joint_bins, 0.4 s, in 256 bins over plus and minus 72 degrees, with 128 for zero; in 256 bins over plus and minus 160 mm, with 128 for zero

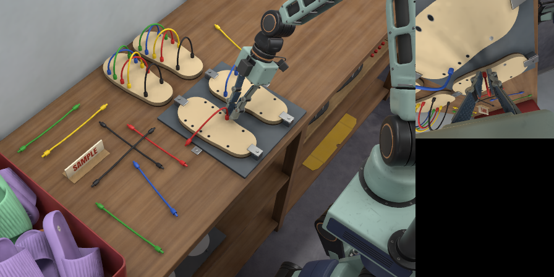R joints 50 45 40 113 1 31 -92, 492 -14 59, 12 44 -89, -96 29 1, 16. Torso joints 352. Base. Camera -46 761 1191, 38 -46 -80, -77 -63 0

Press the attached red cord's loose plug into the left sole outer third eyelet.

116 110 117 127 146 140 177 45 128 128 128 128
